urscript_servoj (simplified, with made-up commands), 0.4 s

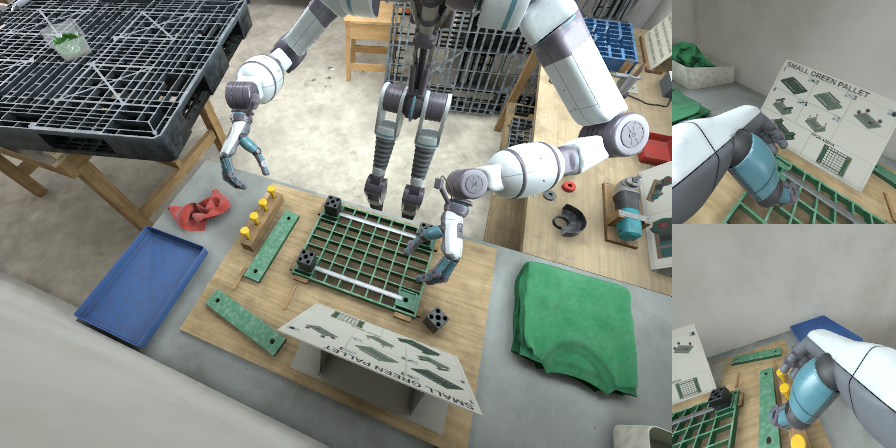R joints -8 42 16 125 49 -52 57, 543 -370 991, 33 62 -71, 88 -47 0, 60, tips 21 18 153, 30 98 155, 6 98 155. L joints 30 53 -49 122 -2 -58 128, 624 177 929, 48 -56 -67, -75 -66 1, 62, tips 21 -16 153, 30 -99 155, 6 -99 154. Torso joints 555. Base. Camera 1027 136 1726, -48 -23 -85, -37 93 -5
right: servoj([-0.1483, 0.7275, 0.2804, 2.1857, 0.8511, -0.9090, 0.9913])
right: rq_move(126)
right: set_thumb([0.021, 0.018, 0.153])
right: set_index([0.030, 0.098, 0.155])
right: set_middle([0.006, 0.098, 0.155])
left: servoj([0.5160, 0.9300, -0.8578, 2.1368, -0.0344, -1.0095, 2.2305])
left: rq_move(122)
left: set_thumb([0.021, -0.016, 0.153])
left: set_index([0.030, -0.099, 0.155])
left: set_middle([0.006, -0.099, 0.154])
set_torso([0.555])
set_base([0.000, 0.000, 0.0000])

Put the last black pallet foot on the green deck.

right: servoj([-0.1470, 0.7282, 0.2818, 2.1866, 0.8519, -0.9091, 0.9918])
right: rq_move(125)
right: set_thumb([0.022, 0.017, 0.153])
left: servoj([0.5001, 0.9359, -0.7931, 2.0198, -0.0640, -1.0443, 2.3292])
set_base([0.000, 0.000, -0.0001])
